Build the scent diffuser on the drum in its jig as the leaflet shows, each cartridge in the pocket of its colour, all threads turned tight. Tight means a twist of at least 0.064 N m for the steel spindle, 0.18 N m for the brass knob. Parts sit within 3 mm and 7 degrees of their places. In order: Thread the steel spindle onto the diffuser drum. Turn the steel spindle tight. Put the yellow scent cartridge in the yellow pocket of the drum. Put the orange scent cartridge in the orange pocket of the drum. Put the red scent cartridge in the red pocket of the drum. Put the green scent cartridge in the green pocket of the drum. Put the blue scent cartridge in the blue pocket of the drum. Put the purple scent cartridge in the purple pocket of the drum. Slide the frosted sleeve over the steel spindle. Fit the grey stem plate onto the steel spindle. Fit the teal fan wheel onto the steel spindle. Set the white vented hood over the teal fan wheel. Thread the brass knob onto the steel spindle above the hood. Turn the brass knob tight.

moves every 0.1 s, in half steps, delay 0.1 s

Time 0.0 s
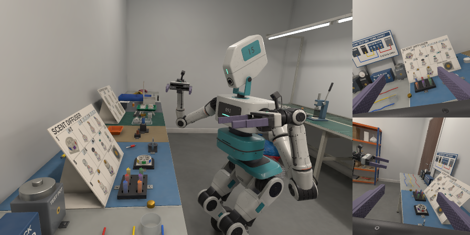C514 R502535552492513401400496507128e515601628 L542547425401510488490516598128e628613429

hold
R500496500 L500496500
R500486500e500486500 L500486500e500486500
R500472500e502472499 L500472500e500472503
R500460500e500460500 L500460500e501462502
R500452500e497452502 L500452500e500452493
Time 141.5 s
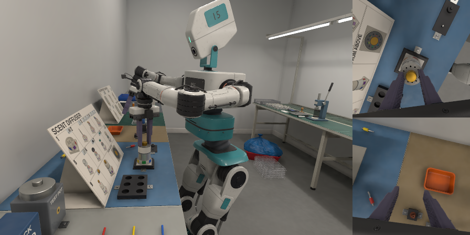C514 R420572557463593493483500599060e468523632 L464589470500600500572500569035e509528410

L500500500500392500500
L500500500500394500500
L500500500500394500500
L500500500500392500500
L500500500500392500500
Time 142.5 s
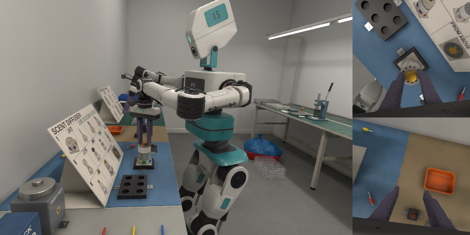C514 R420572557463593493483500598060e468523632 L464589470500600500403500523035e509530410

L500500500500468500500
hold
hold
L500500500500500500465
hold
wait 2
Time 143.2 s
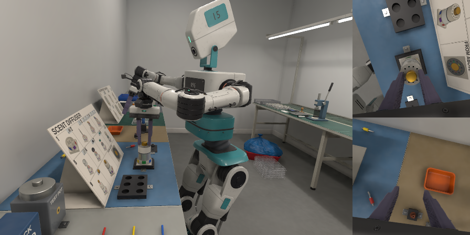C514 R420572557463593493483500598060e468523632 L464589470499600500400499503035e509530410

hold
hold
L500500500500504500500
L500500500500524500500
L500500500500548500500
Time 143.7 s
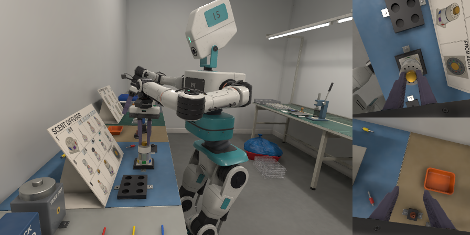C514 R420572557463593493483500598060e468523632 L464589470500600500400500507025e509530410

L500500500500574500500
L500500500500596500500
L500500500500606500500
L500500500498608501500
L500500500498608501500
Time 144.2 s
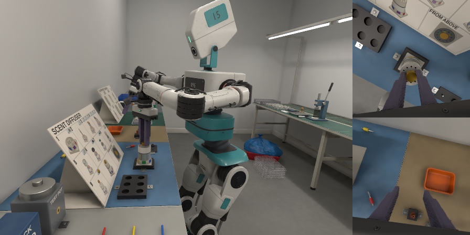C514 R420572557463593493483500598060e468523632 L464589470500600500437500578025e509530410

L500500500500608500500
L500500500500608500500
L500500500500608500500
L500500500500608500500
L500500500500606500500
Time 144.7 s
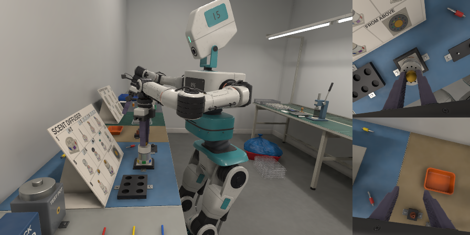C514 R420572557463593493483500598060e468523632 L464589470500600500545500589025e509529410

L500500500500606500500
L500500500500608500500
L500500500500608500500
L500500500500608500500
L500500500500608500500e500494500
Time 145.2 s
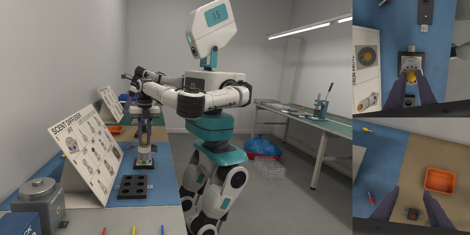C514 R420572557463593493483500598060e468523632 L464589470500600500600500507025e509529410

L500500500500608500500
L500500500500608500500
L500500500500608500500
L500500500500608500500
L500500500500608500500
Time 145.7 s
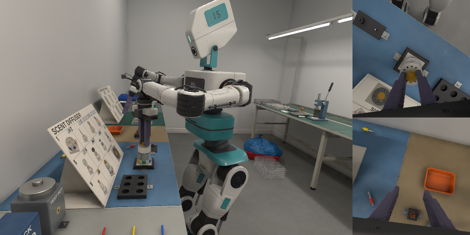C514 R420572557463593493483500598060e468523632 L464589470500600500565500424025e509528410

L500500500500608500500
L500500500500606500500
L500500500500606500500
L500500500500604500500
L500500500500586500500
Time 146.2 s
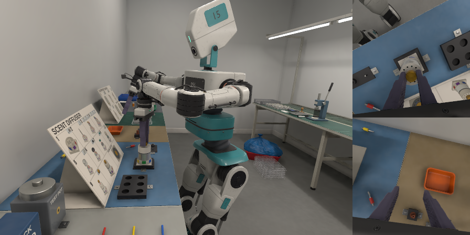C514 R420572557463593493483500598060e468523632 L464589470500600500460500408025e509528410

L500500500500560500500
L500500500500532500500
hold
hold
L500500500500500500510
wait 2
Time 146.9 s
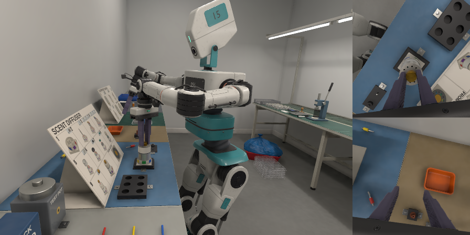C514 R420572557463593493483500599060e468523632 L464589470500600500435500424025e509528410

hold
hold
hold
L500500500500496500500
L500500500500478500500
L500500500500454500500
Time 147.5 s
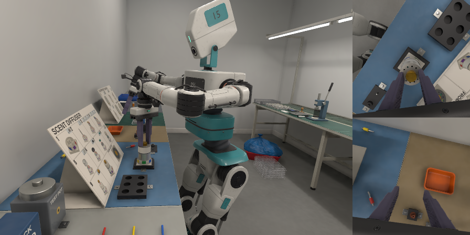C514 R420572557463593493483500598060e468523632 L464589470500600500438500421035e509528410

L500500500500424500500
L500500500500402500500
L500500500501394502500
L500500500501392502500e500494500
L500500500500392500500
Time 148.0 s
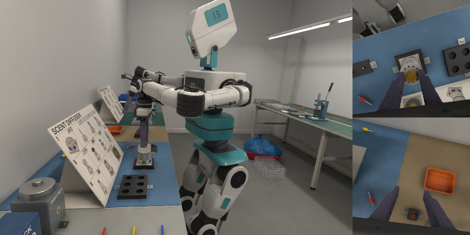C514 R420572557463593493483500598060e468523632 L464589470500600500506500400035e509528410

L500500500500394500500
L500500500501394502500
L500500500501392502500
L500500500500392500500
L500500500500392500500
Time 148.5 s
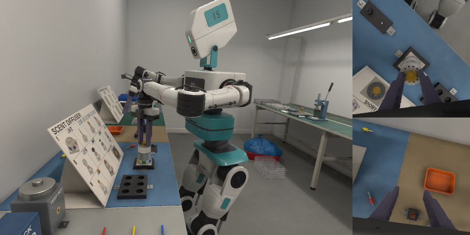C514 R420572557463593493483500598060e468523632 L464589470499600499593500464035e509528410

L500500500501392502500
L500500500501394502500
L500500500500394500500
L500500500500392500500
L500500500501392502500
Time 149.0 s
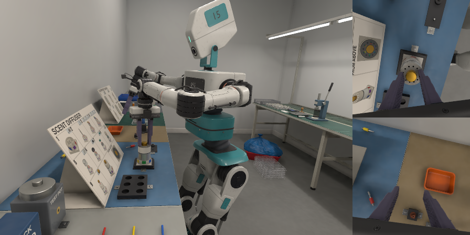C514 R420572557463593493483500598060e468523632 L464589470500600499579501561035e509529410

L500500500501392502500
L500500500500392500500
L500500500500392500500
L500500500500392500500
L500500500500394500500e500498500
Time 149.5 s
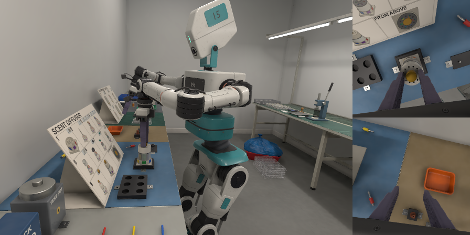C514 R420572557463593493483500598060e468523632 L464589470500600499487501599035e509530410

L500500500500394500500
L500500500500392500500
L500502500500392500500
L500500500500396500500
L501500502500416500500
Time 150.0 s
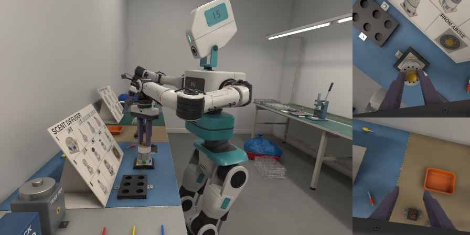C514 R420572557463593493483500598060e468523632 L464589470500600500413500549035e509531410

L500500500500440500500
L500500500500468500500
hold
hold
L500500500500500500465
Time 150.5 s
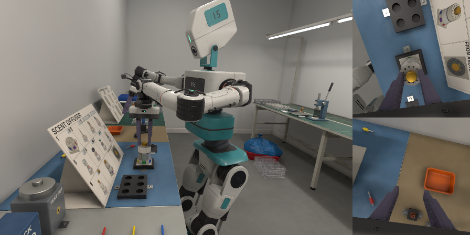C514 R420572557463593493483500599060e468523632 L464589470500600500400500503035e509531410

hold
hold
hold
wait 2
L500500500500504500500
L500500500500524500500
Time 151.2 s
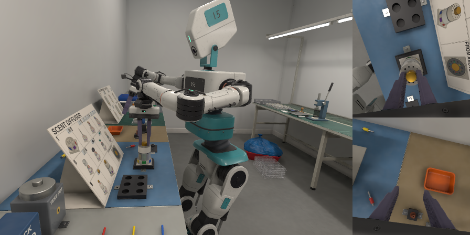C514 R420572557463593493483500599060e468523632 L464589470500600500400500503025e509531410

L500500500500548500500
L500500500500574500500
L500500500500596500500
L500500500500606500500
L500500500500608500500
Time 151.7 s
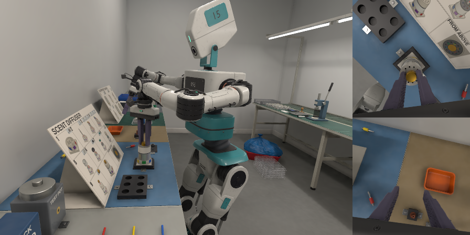C514 R420572557463593493483500598060e468523632 L464589470500600500423500563025e509531410

L500500500500608500500
L500500500500608500500
L500500500500608500500
L500500500500608500500
L500500500500608500500
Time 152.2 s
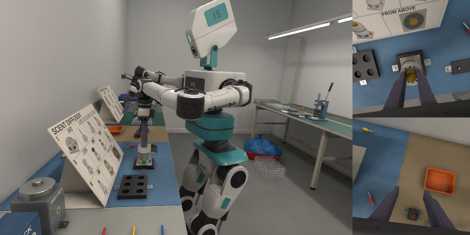C514 R420572557463593493483500598060e468523632 L464589470500600500505500600025e509530410

L500500500500606500500
L500500500500606500500
L500500500500608500500
L500500500500608500500
L500500500500608500500
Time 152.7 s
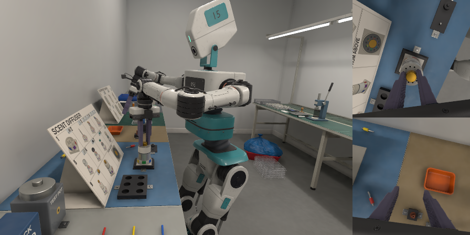C514 R420572557463593493483500598060e468523632 L464589470500600500593500538025e509529410

L500500500500608500500
L500500500500608500500
L500500500500608500500
L500500500500608500500
L500500500498608501500
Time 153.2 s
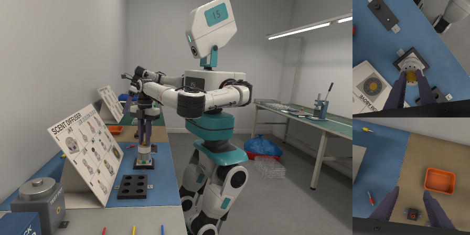C514 R420572557463593493483500598060e468523632 L464589470500600500585500448025e509529410

L500500500498606501500
L500500500499606498500
L500500500499608498500
L500500500500608500500
L500500500500604500500
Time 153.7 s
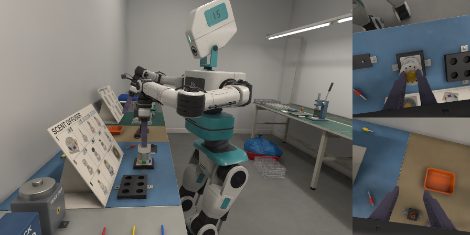C514 R420572557463593493483500599060e468523632 L464589470500600500489500401025e509528410

L500500500500586500500
L500500500500560500500
L500500500500532500500
hold
hold
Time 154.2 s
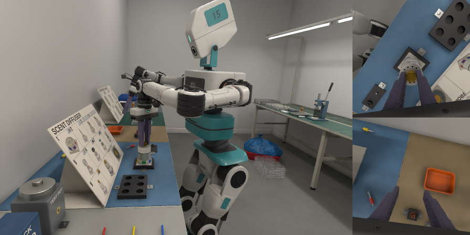C514 R420572557463593493483500599060e468523632 L464589470500600500435500424025e509528410

L500500500500500500510
hold
hold
hold
L500500500500496500500
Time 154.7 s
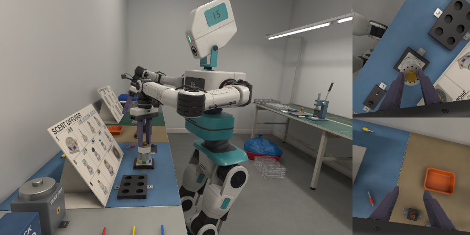C514 R420572557463593493483500598060e468523632 L464589470500600500435500424035e509528410

L500500500500476500500
L500500500500452500500
L500500500499426498500
L500500500499404498500e498496501
L501500502500394500500
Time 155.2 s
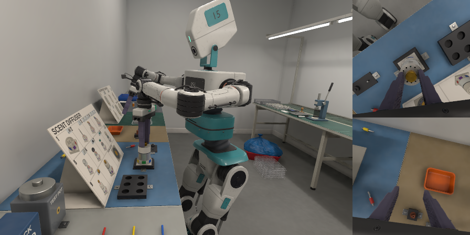C514 R420572557463593493483500599060e468523632 L464589470501600500485500401035e509528410

L501500502500392500500
L500500500500392500500
L500500500500392500500
L500500500500392500500
L500500500500392500500
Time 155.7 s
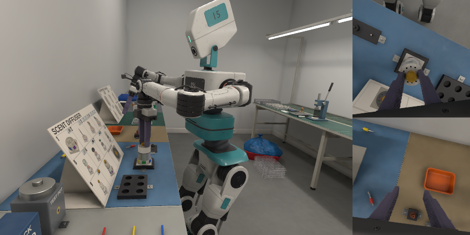C514 R420572557463593493483500599060e468523632 L464589470500600500578500437035e509529410

L500500500502394499500
L500500500502394499500
L500500500500392500500e500498500
L500500500500392500500
L500500500500392500500
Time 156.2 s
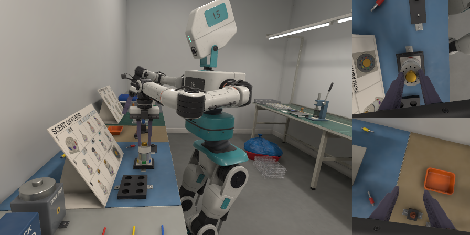C514 R420572557463593493483500598060e468523632 L464589470500600501597500525035e509529410

L500500500500392500500
L500500500500392500500
L500500500500392500500
L499500498500394500500
L499500498500394500500e500498500
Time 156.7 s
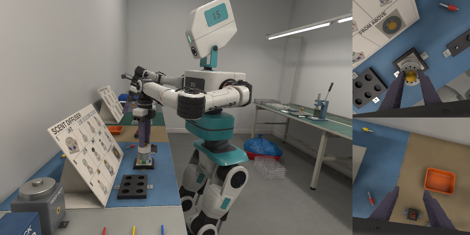C514 R420572557463593493483500598060e468523632 L464589470500600501518499598035e509530410

L500500500500392500500
L500500500500392500500
L500500500500392497500
L500500500500392497500
L500500500500392500500
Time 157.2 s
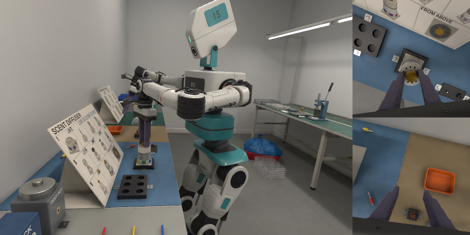C514 R420572557463593493483500598060e468523632 L464589470500600501432500573035e509530410

L500500500498396501500
L500500500500416500500
L501500502500440500500e498494501
L500500500500468500500
hold
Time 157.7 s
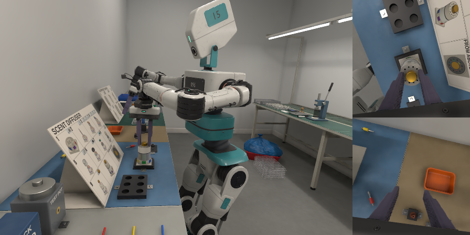C514 R420572557463593493483500599060e468523632 L464589470499600500400499504035e509530410

L500500500
L500500500500500500465
hold
hold
hold
hold
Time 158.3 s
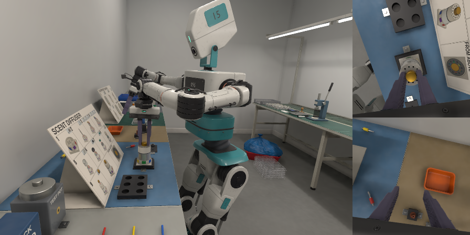C514 R420572557463593493483500599060e468523632 L464589470499600500400499502025e509530410

hold
L500500500500504500500
L500500500500524500500
L500500500500548500500
L500500500500574500500
L500500500500596500500
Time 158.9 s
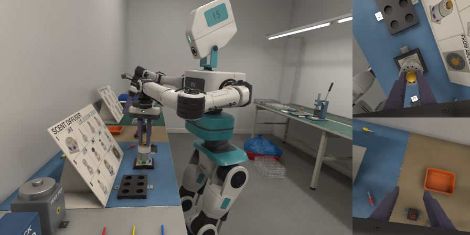C514 R420572557463593493483500598060e468523632 L464589470499600500404499529024e509530410

L500500500500606500500
L500500500500608500500
L500500500500608500500
L500500500500608500500
L500500500500608500500
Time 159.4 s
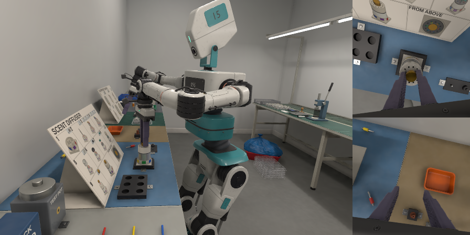C514 R420572557463593493483500598060e468523632 L464589470500600500464500593024e509529410

L500500500501606502500
L500500500501606502500
L501502502500608500500
L501502502500608500500
L500502500500608500500
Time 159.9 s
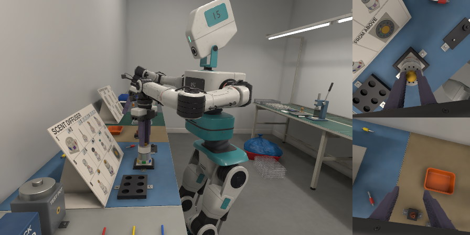C514 R420572557463593493483500598060e468523632 L464589470500600501561500579024e509529410

L500502500500608500500
L500500500500608500500
L500500500500608500500
L500502500500608500500
L501502502500608500500
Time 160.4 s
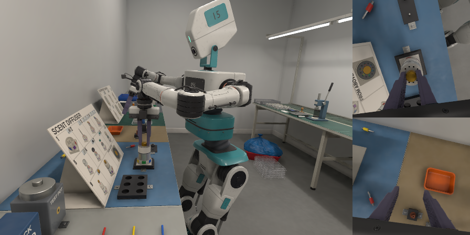C514 R420572557463593493483500598060e468523632 L464589470501600500599499487024e509529410

L500502500500608500500
L500502500500608500500
L500500500500608500500
L500500500500608500500
L500502500500606500500
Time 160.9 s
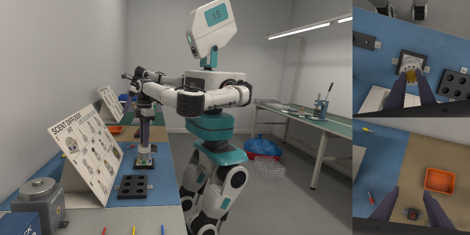C514 R420572557463593493483500599060e468523632 L464589470501600500530500404024e509528410

L500502500500606500500
L500502500500604500500
L500502500502586499500
L500500500502560499500
L501500502500532500500
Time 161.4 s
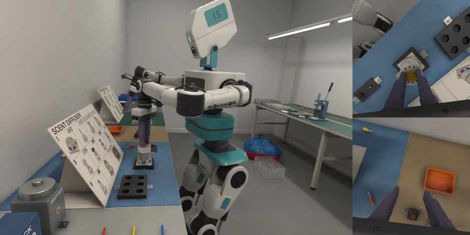C514 R420572557463593493483500598060e468523632 L464589470500600500443500418025e509528410

hold
hold
L500500500502500499510
hold
hold
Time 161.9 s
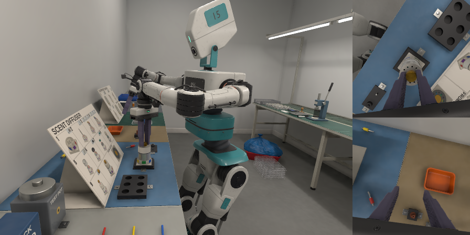C514 R420572557463593493483500598060e468523632 L464589470500600500436500423024e509528410

hold
hold
hold
L500500500500496500500
L500500500500478500500
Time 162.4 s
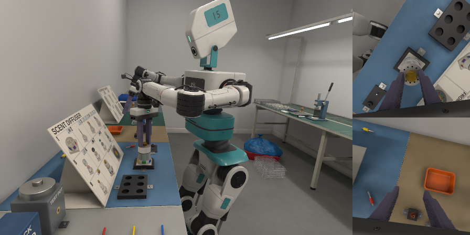C514 R420572557463593493483500598060e468523632 L464589470501600500436500423034e509528410

L500500500501452502500
L500500500500424503500
L500500500498404501500e498496501
L500500500500396500500
L500500500500392500500
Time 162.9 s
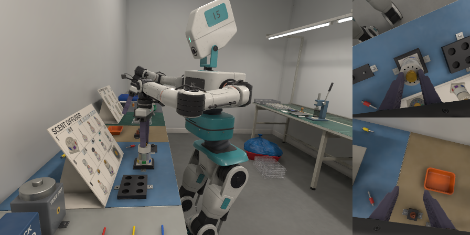C514 R420572557463593493483500599060e468523632 L464589470499600499496499400034e509528410

L500500500500392500500
L500500500501392502500
L499500498501392502500
L499500498500394500500
L500500500500394500500
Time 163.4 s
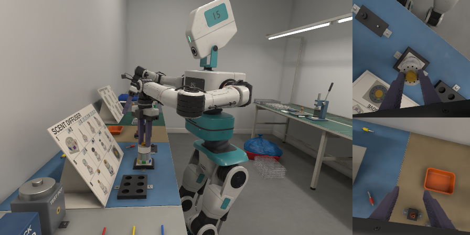C514 R420572557463593493483500598060e468523632 L464589470499600499584500445034e509529410

L501500502501392502500
L500500500500392503500
L500500500498392501500e498496501
L500500500500392500500
L500500500501394502500
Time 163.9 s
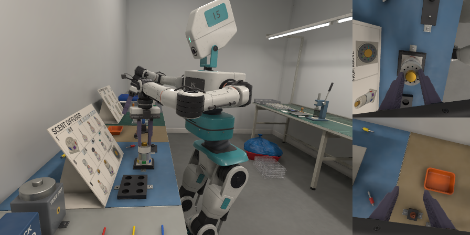C514 R420572557463593493483500598060e468523632 L464589470500600498590501544034e509529411

L500500500501394502500
L500500500500392500500
L500500500500392500500
L500500500500392500500
L500500500498392501500
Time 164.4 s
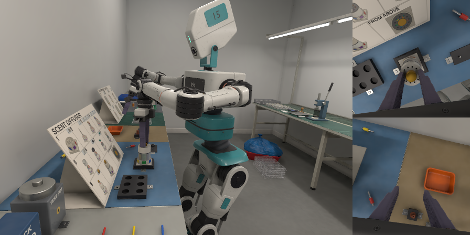C514 R420572557463593493483500598060e468523632 L464589470501600499497501600034e509530411

L500500500498394501500
L500500500500394500500
L500500500501392502500
L500502500501392502500
L501500502500396500500
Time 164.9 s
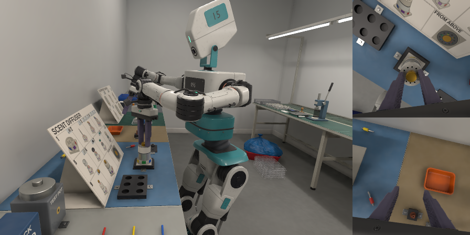C514 R420572557463593493483500598060e468523632 L464589470500600500418501558034e509531411

L500500500500416500500e498492501
L500500500500440500500
L500500500500468500500
hold
L500500500
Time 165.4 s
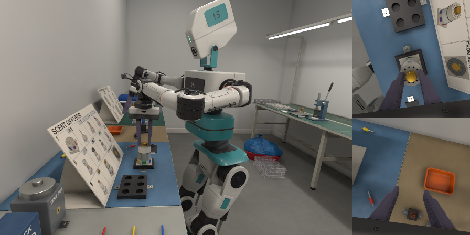C514 R420572557463593493483500599060e468523632 L464589470500600500400500503034e509531410

L500500500500500500465
hold
hold
hold
L500500500500504500500
L502500499499524498500
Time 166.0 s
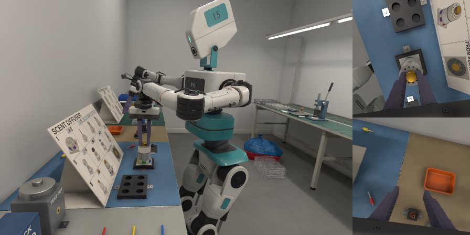C514 R420572557463593493483500598060e468523632 L464589470500600500400500503025e509531410

L502500499499548498500
L502500499500576500500
L502500499500596500500
L500500500499604498500
L500500500499608498500
